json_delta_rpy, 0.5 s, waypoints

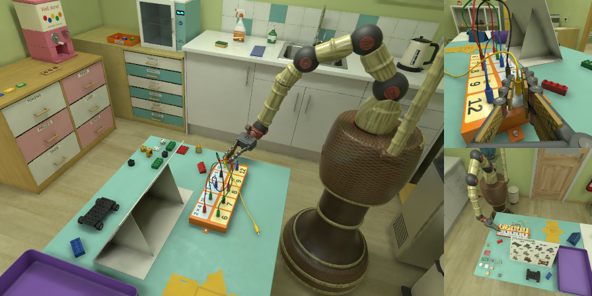R 618 261 73, 32 93 -16, 95 -32 2, 12. Base. Camera 356 1229 887, 23 -76 -60, -94 -33 6

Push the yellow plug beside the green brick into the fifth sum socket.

{"arm": {"position": {"x": -1.3, "y": 0.1, "z": -11.0}, "rotation": {"roll": -1.2, "pitch": 0.6, "yaw": -0.2}, "grip": 0.00}, "base": {"forward": 0.0, "left": 0.1, "turn_left": 0.0}}
